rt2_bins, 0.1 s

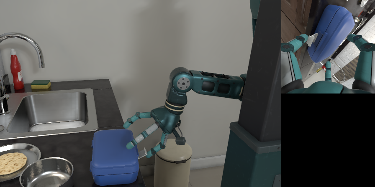R 129 306 82, 7 77 -64, 6 63 77, 119, tips 0 -68 152, 58 34 153, -58 34 153. Camera -542 452 525, 90 -21 -38, -22 -97 2

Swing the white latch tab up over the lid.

0 128 131 132 128 128 128 50 128 128 128 128 128 128 128 128 128
